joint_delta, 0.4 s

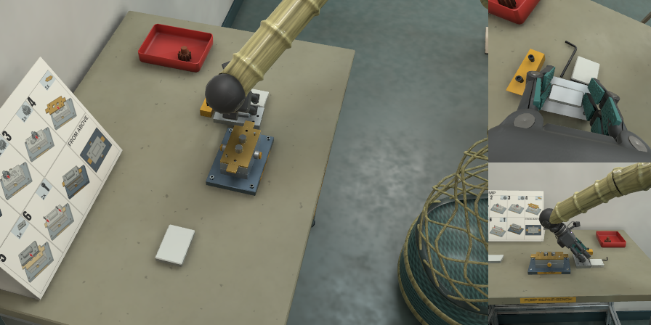R joints 121 -3 31 69 126 94 149, 847 -85 45, -18 -64 -74, -96 28 -1, 62. Torso joints 504. Camera 931 1039 1132, -6 -65 -76, -100 8 0

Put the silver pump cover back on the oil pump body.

R509502502502502506496490
